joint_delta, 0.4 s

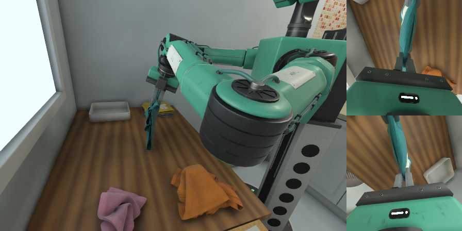R joints 89 7 -83 96 73 -85 -12, 559 130 1010, 28 19 -94, 94 15 31, 7. L joints 78 60 -70 124 77 -88 -20, 535 251 1011, 32 -11 -94, -94 -15 -30, 9. Torso joints 611. Base. Camera 334 818 1227, 20 -89 -41, -96 -25 8

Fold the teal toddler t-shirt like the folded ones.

R510519493544488470634497 L502471503469520517389496 B500500500
